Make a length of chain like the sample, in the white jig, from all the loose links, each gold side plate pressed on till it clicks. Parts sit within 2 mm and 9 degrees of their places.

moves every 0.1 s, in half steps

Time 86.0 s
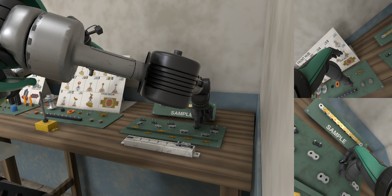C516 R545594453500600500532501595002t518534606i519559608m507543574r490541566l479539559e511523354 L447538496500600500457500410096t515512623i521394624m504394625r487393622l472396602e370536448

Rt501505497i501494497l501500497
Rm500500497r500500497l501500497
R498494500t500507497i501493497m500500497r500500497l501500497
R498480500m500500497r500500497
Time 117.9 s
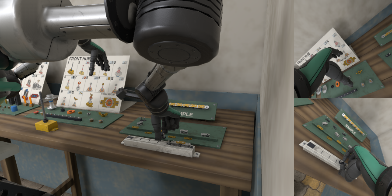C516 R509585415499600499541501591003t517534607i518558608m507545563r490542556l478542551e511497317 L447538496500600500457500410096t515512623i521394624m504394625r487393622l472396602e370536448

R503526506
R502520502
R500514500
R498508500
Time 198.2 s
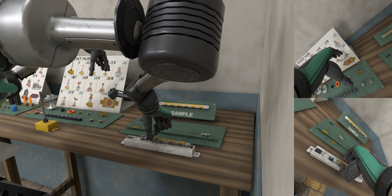C516 R502585419499600499542501591006t517532606i518562608m507543573r490541564l478540558e512503320 L447538496500600500457500410096t515512623i521394624m504394625r487393622l472396602e370536448

hold
Rr500499501l500499501
Rr500499501
Rt500502500i500498500l501499501
R498500500t500505500i500495500
R498502500
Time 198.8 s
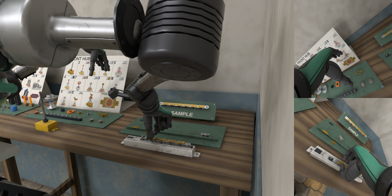C516 R502585419499600499542501591003t517533606i518560608m507543574r490540566l479539560e512503320 L447538496500600500457500410096t515512623i521394624m504394625r487393622l472396602e370536448

Ri501495500
R498504500t500502500i501495500
Ri501495500
R498504500t500502500i500496499
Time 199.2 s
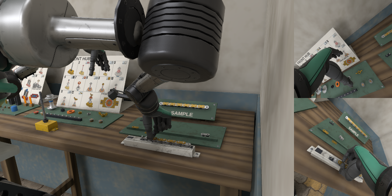C516 R502585419499600499542501591000t517537606i519554608m507544574r490540566l479539560e512503321 L447538496500600500457500410096t515512623i521394624m504394625r487393622l472396602e370536448

R498510500t500502500
R498518500t500504500
R498522500t500504500i500499500
R498530498t500501500i500499500
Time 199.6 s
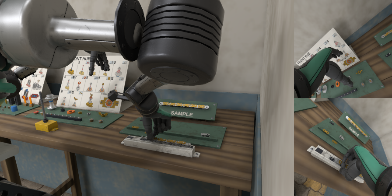C516 R502586419500600500542500591000t517539606i519552607m507544574r490540566l479539560e512504321 L447537496500600500457500410096t515512623i521394624m504394625r487393622l472396602e370536448

R500530498t501503499i500496499m500500499r500500498l500500498
Rt502505498i501494498m500500497r500500497
R500518498t502506498l501500497
R498506496m500500497r500500497
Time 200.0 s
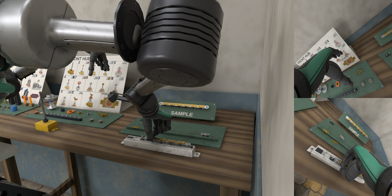C516 R502587419500600500542500591000t517539604i520550605m507544571r490540563l479539558e512505321 L447538496500600500457500410096t515512623i521394624m504394625r487393622l472396602e370536448

R498498496m500500497r500500497l501501497
R498494496m500500497
R500494498m500500497r500500497l500500498
Rt501506498i501495498m500500497l500500498
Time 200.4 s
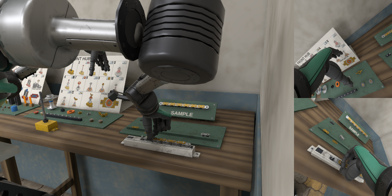C516 R502586419499600499542501591000t517539605i520550606m507544568r490540560l479540555e512504321 L447538496500600500457500410096t515512623i521394624m504394625r487393622l472396602e370536448

Rm500500497r500501497l500500498
Rm500500497l500501498
Rt501507497i501494497m500500497r500501498l500501498
Rm500501498
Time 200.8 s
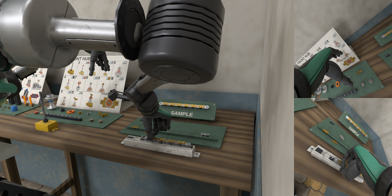C516 R502586419499600499542501591000t517540606i520550607m507544564r490541557l479541552e512504321 L447538496500600500457500410096t515512623i521394624m504394625r487393622l472396602e370536448

R500494500t501505497i500496497m500501500l501500500
R500486500t500499499i498504499m500500505r500499502l500499502
R499486506t500492502i497511501m499500506r500499505l500499505
R496490514t500491501i498512501m499498507l500499504
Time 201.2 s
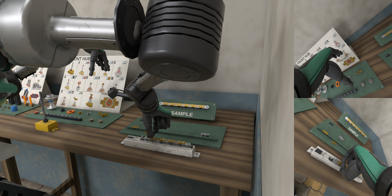C516 R502584419499600499542501591000t517538606i519554607m507544567r491540559l479540554e512503321 L447538496500600500457500410096t515512623i521394624m504394625r487393622l472396602e370536448

R496496534i499509501m500500503
R494498554500498500500m500500502r500500502l500500502
R490500573500496500500m500500502r500500502
R488500587m500499503l500500502
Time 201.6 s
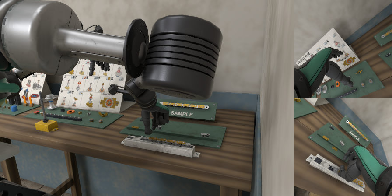C516 R500584429499600499541502591007t517531607i518563608m506544571r491540563l478539557e513513327 L447538496500600500457500410096t515512623i521394624m504394625r487393622l472396602e370536448

R487500595500496500500m500500502r500500502l500500502
R487500595m500501502r500500502
R487500595500496500500t501501500i500499500m500501501
R487500595r499500501
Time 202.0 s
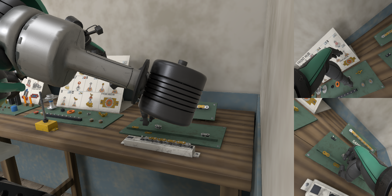C516 R498584448499600498538502592007t517531607i518563608m506544574r491540565l478539559e510527344 L447538496500600500457500410096t515512623i521394624m504394625r487393622l472396602e370536448

R487502595502496498500
R487504595r500500501e476526588
R488508589502498498500
R489514579502498498500
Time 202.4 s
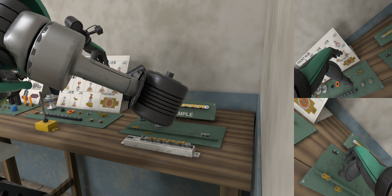C516 R495585467499600498536502593006t518532607i518562608m506544574r490540566l478539559e505533361 L447538496500600500457500410096t515512623i521394624m504394625r487393622l472396602e370536448

R493518560502498500500
R495520540
R500514520
R499508508
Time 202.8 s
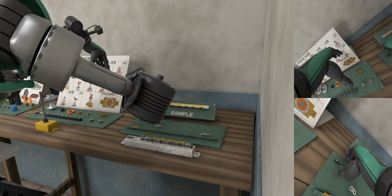C516 R494589476499600499535502594006t518532607i518562608m506544574r490540566l478539559e501536370 L447538496500600500457500410096t515512623i521394624m504394625r487393622l472396602e370536448

hold
hold
R498500498500498500500
R492506501500496500500
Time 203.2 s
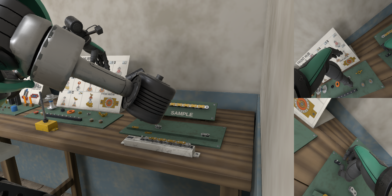C516 R494589477499600499535501594006t518532607i518562608m506544574r490540566l478539559e501536370 L447538496500600500457500410096t515512623i521394624m504394625r487393622l472396602e370536448

R485514504500494500500
R485520504
R492520503
R496516500
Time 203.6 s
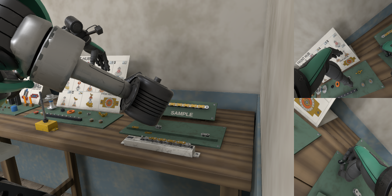C516 R491593478499600499532502595006t518532607i518562608m506544574r490540566l478539559e499537371 L447538496500600500457500410096t515512623i521394624m504394625r487393622l472396602e370536448

R498512500500498500500
hold
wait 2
Rt499504500i500495500
hold
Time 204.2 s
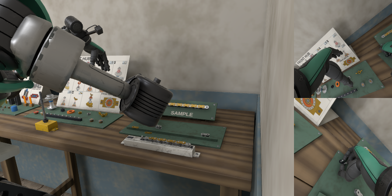C516 R491594477499600499532501595005t518533607i518561608m506544574r490540566l478539559e499537371 L447538496500600500457500410096t515512623i521394624m504394625r487393622l472396602e370536448

Rt500504500
Rt500499500i500499500
Rt501501498i501497498r500500499
Rt501503497i501495497m500500497r500500497l501500498
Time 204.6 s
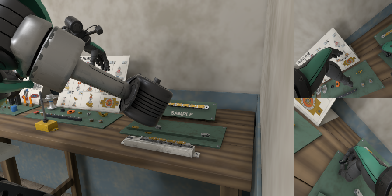C516 R491594477499600499532501595002t518534606i519558607m506544574r490540566l478539559e499537371 L447538496500600500457500410096t515512623i521394624m504394625r487393622l472396602e370536448

Rt501506497i501494497
Rm500500497r500500497l501501497
R500492500t500507497i501494498m500500497r500500497
R500478500i501493497m500500497l500500498
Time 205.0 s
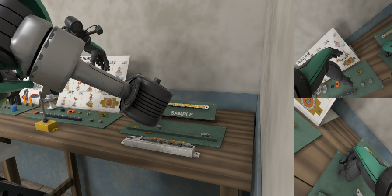C516 R491593477499600499532502595002t518534607i518558608m506544570r490540562l479540556e499537371 L447538496500600500457500410096t515512623i521394624m504394625r487393622l472396602e370536448

R500464496m500500497r500500497l500500498
R498456486500502500500t501508496m500500497r500500497l500500498
R498458466
R496464443500504500500m500500497r500501497l500501498
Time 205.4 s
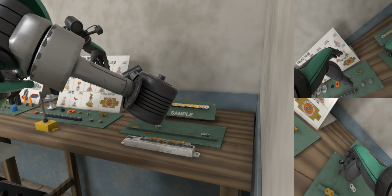C516 R491585473499600499533501594002t518534607i518558608m507544566r491540559l479540554e502535368 L447538496500600500457500410096t515512623i521394624m504394625r487393622l472396602e370536448

R495476421500504500500
R493488405500504500500e531478419
R492496396498506500500m500501498r499501499l500501498e530470413
R490500394498506500500
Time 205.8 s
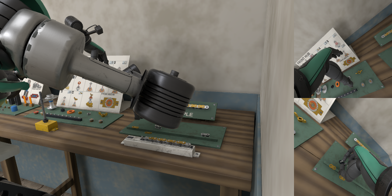C516 R490583454500600499536501593002t518534607i518558608m507545564r490541557l478542551e508531352 L447538496500600500457500410096t515512623i521394624m504394625r487393622l472396602e370536448

R490500394498506502500
R492500394498506502500r500502499
R491502398
R492504409500504500500
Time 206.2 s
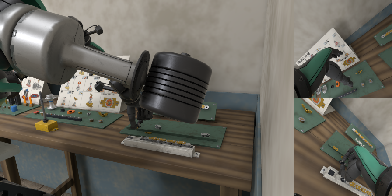C516 R488583433499600499540501592003t518534607i518558608m507545563r490543556l478542551e512522335 L447538496500600500457500410096t515512623i521394624m504394625r487393622l472396602e370536448

R494504427
R495506451498502500500
R497504473498502502500
hold
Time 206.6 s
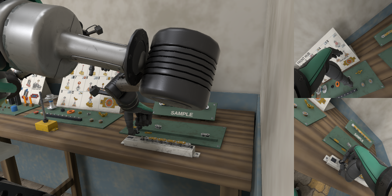C516 R487584425499600499541501591003t518534607i518558608m507545563r490543556l478542551e512514327 L447538496500600500457500410096t515512623i521394624m504394625r487393622l472396602e370536448

hold
R500500500
hold
R500502500
R500510502
